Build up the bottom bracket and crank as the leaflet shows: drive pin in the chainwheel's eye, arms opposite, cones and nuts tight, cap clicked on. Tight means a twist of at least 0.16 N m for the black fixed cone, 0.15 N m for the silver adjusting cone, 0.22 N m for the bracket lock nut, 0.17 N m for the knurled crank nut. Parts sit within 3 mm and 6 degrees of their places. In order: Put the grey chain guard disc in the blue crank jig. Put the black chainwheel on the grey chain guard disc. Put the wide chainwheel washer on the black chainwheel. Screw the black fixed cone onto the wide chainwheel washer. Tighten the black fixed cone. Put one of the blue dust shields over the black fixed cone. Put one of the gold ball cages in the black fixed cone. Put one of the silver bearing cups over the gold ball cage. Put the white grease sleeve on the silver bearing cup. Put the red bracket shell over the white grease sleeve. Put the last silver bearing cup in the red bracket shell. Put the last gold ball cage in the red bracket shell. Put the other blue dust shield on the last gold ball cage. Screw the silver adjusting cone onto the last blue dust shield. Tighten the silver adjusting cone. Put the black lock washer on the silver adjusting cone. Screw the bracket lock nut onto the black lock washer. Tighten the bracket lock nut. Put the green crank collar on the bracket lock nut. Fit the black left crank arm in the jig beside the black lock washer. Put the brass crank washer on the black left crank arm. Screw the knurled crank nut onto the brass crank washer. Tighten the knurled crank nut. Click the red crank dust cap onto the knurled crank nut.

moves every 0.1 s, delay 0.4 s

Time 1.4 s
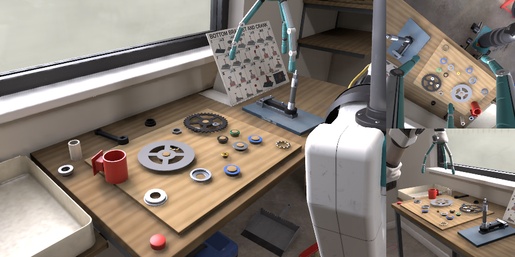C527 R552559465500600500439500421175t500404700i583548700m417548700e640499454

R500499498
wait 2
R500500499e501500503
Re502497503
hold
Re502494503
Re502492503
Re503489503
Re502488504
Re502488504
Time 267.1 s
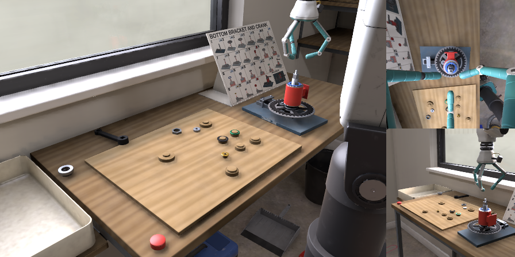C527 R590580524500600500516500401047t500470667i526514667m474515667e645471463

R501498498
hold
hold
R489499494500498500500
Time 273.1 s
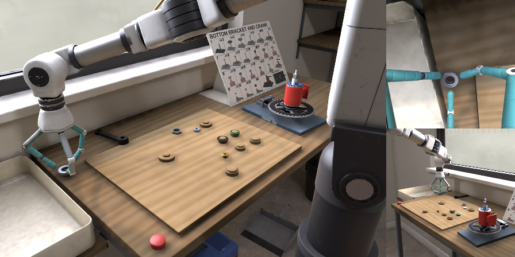C527 R415634438501600500600499510047t500470667i526514667m474515667e499529441

hold
Rt500504500i496498500m504498500
hold
Rt500504500i496498500m504498500
Rt500504500i496498500m504497500
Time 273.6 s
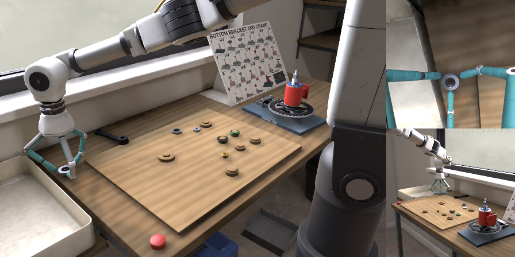C527 R415636438500600500600500510047t500470667i526514667m474515667e499530439

Rt500500501i496498500
Rt500499500i496498500m499500500
Rt500505498i495498498m505497498
Rt500511494i490495494m511494494
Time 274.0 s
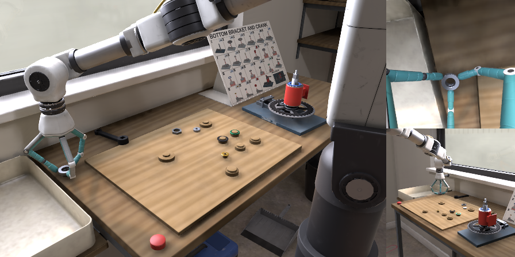C527 R415636438500600500600500510038t500475667i521512667m478513667e499530439

Rm512493494
R501498499t500508496i491495495
hold
hold
R501491499
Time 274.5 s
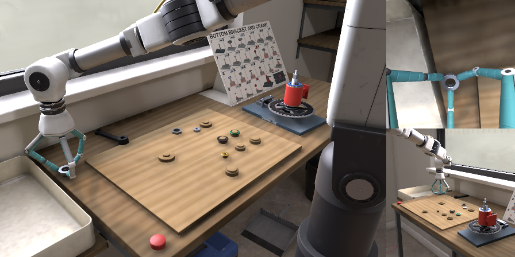C527 R415636438500600500600500510033t500477666i519511667m479512667e499530439

R502482499
R505471501
R511464504
R524462511
R538464519500499500500i490494494m512492493
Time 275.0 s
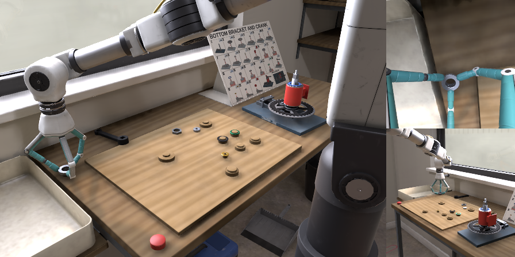C527 R415636438500600500600500510033t500478666i519511667m479512667e499530439

R552470525499498500500t500509497i488494494m514491493
R559474529499496500500t500510496i487493493m515491492
R562477530499492499500t500511495i486493492m516490491
R563478530500489499500
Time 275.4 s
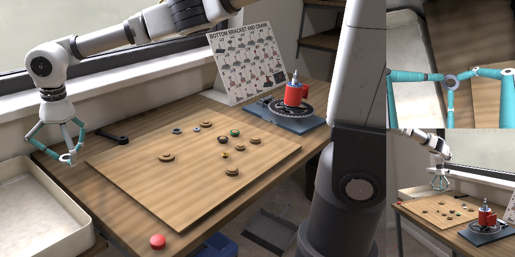C527 R418625439500600500600500510033t500478666i519511667m479512667e503526450

R563480530500486499500
R564480531500484499500
R563481531500482499500
R563481531500480499500
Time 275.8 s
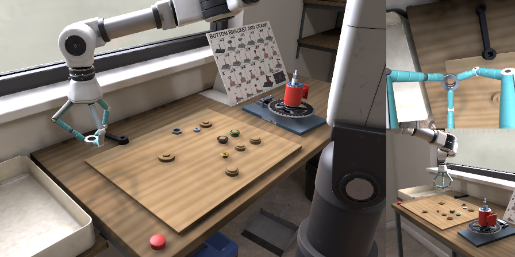C527 R436617448499600500599501514033t500478666i519510667m479512667e521522469

R563482531499479499500
R563482531499478499500
R563482531500477499500
R563482531500476499500
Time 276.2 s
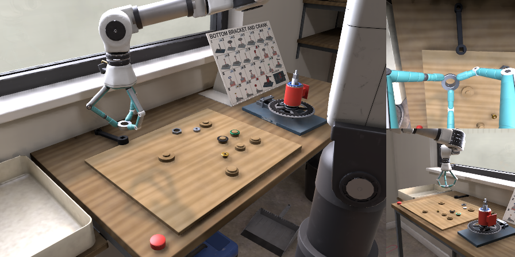C527 R454611457499600501596501528033t500478666i519511667m479512667e541517482

R562483530500476499500
R561484530500476499500
R561484530500476499500
R560484530500475499500
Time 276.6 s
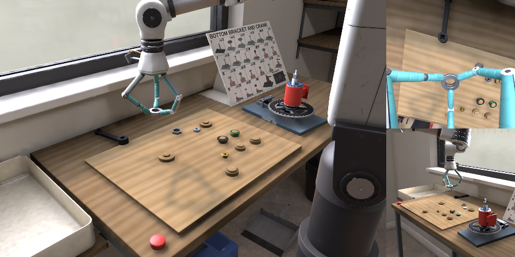C527 R475606468499600500586501550033t500478666i519511667m479512667e562510490

R560484530500475499500t500510496i485494492
R559484529500475500500
R559484529500475500500
R559482529500475500500
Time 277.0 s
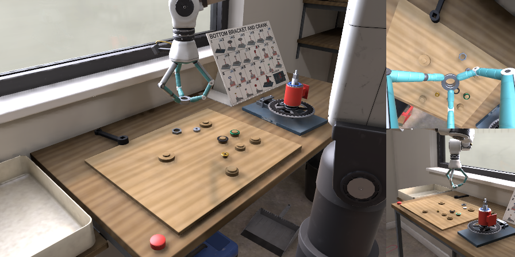C527 R498600479499600500567500574033t500478666i519510667m479512667e583503492

R559479529500475499500
R559476529500475499500e552475479
R559475529500476499500
R561477530500476500500
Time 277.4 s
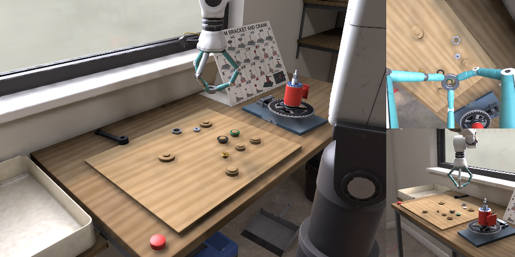C527 R515596488500600500546500589033t500478666i519511667m479512667e602494489

R562483530500477500500
R563489531500477500500
R564495532500478499500e534486475
R565498532500479499500
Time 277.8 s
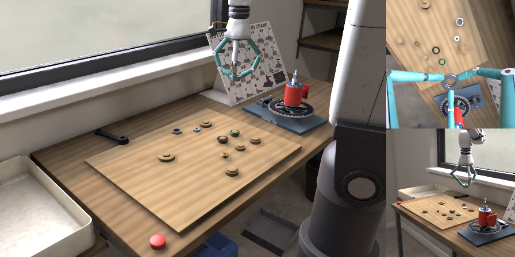C527 R537588499500600500516500599033t500478666i519511667m479512667e619485483

R565499533500481500500
R564499532500482500500
R562500531501484500500
R558500528501486500500
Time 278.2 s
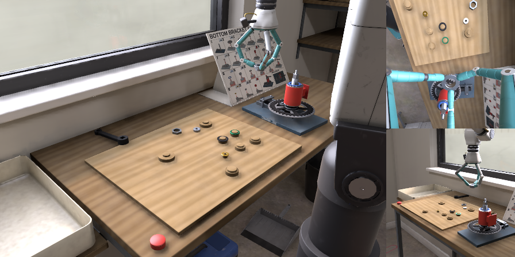C527 R558584509500600500490500599033t500478666i519511667m479512667e633478473

R547501523501489500500e510503491
R535500517e507507495
R520500510501496499500i484494491m517490490
hold
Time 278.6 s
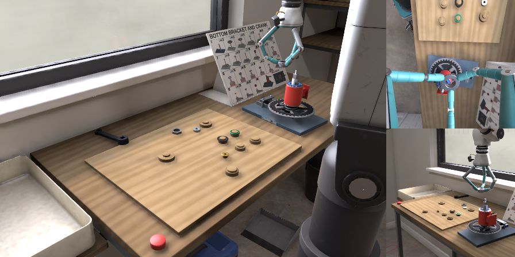C527 R579585520500600499469501595033t500478666i519511667m479512667e641475466

hold
hold
hold
R499498498500500500500
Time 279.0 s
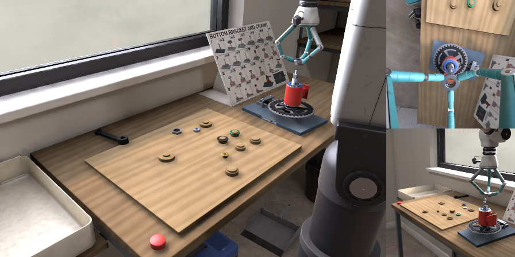C527 R592585527500600500460500592033t500478666i519511667m479512667e645475463

hold
R495501494500503500500t500509497
R491504490500506500500
R489508489500509500500
R490511490500511500500
R494515493500513500500
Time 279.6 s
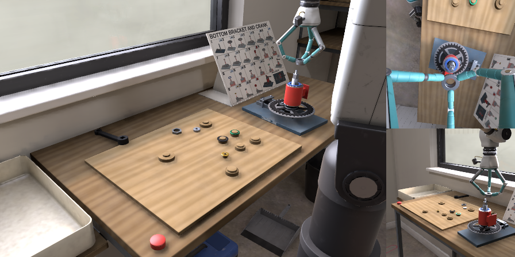C527 R594585527500600500459500591033t500478666i519511666m479512667e645475462

R497519496500513500500
R499519498500512501500
R499517499500511501500
R499512499500514500500
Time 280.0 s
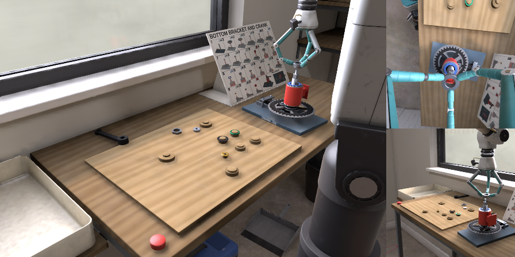C527 R591588525500600500467500594033t500477667i518511666m479512667e644475463

R500506498500518500500
R500503498500522500500
R500501498500523500500e497503503
R499501498500524500500i485495492m517491490
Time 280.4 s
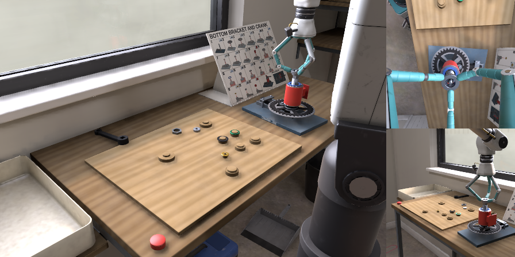C527 R590594524500600500481500598033t500477667i518511666m479512667e642476465

R499500499500524500500
R499500499500524500500
R500501499500524500500
R500504499500520500500
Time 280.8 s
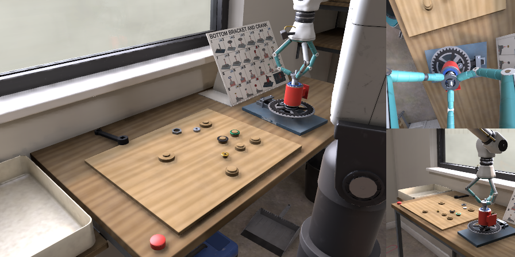C527 R590596524500600500503500600033t500477667i518511666m479512667e641476466

R500507498500516500500
R500509498500513500500
R500509498500513500500e496508505
R500506499500517500500
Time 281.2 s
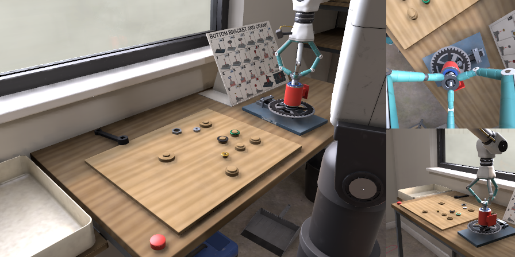C527 R590597524500600500530500595033t500478667i519511666m479512667e640476467

R500503499500520500500
R500502499501523500500
R500501498501524500500
R500501498500524500500
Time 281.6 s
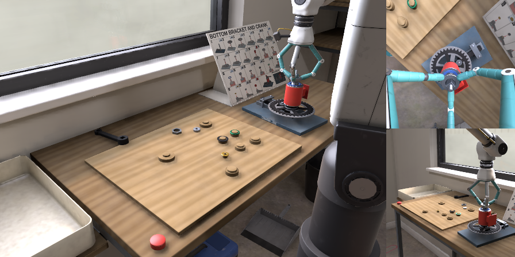C527 R590600524500600500545500589033t500478667i519511666m479513667e639476468

R500501498500524500500
R500501498500524500500
R500502498500525500500e496503504
R500502498500525500500
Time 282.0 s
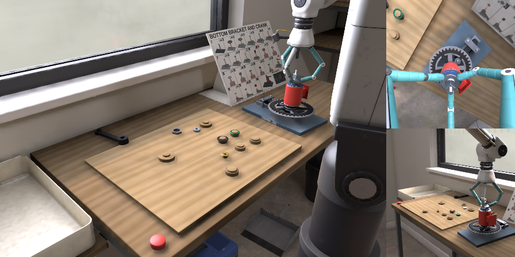C527 R590601524500600500567500575033t500478667i519511666m479513667e639476468

R500502498500523500500
R500501498500516500500
hold
hold
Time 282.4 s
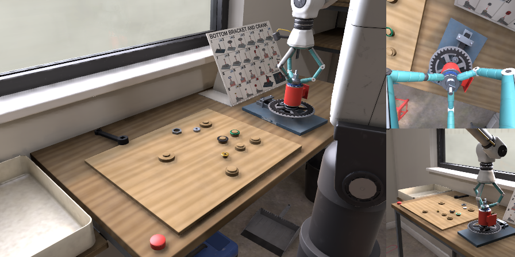C527 R590602524500600500585500553033t500478667i519511666m479513666e638475469

R500501498500501500500
hold
hold
hold
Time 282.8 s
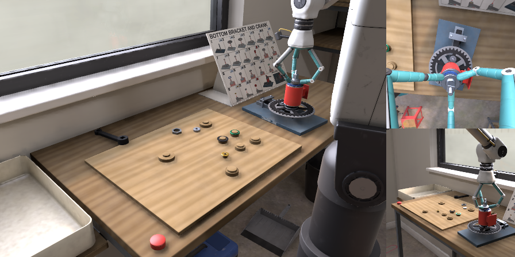C527 R590602524500600500594500535033t500478666i519511666m480513666e637475469

R500500498500508500500
R501500498500518500500
R501500498500531500500i484496493e497503503
R501500498500541500500
R501500498500548500500
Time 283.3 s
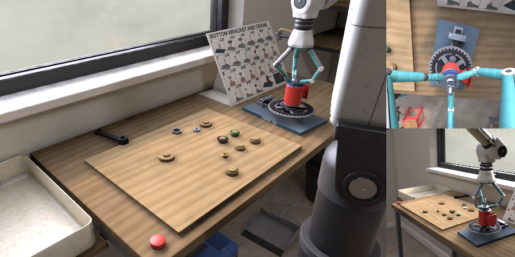C527 R590602524500600500594500533033t500478666i519511666m480513666e637475469

R500500497500550500500
R500500497500544500500e495500504
R500500497500535500500
R500500497500522500500
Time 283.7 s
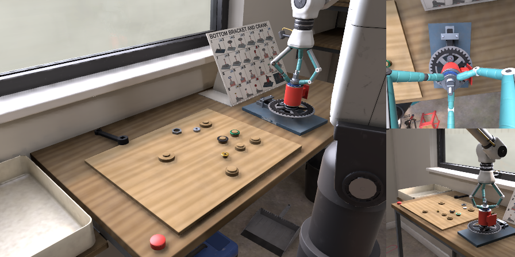C527 R590602524500600500600500506033t500478666i519511666m480513666e637474469

hold
hold
hold
hold
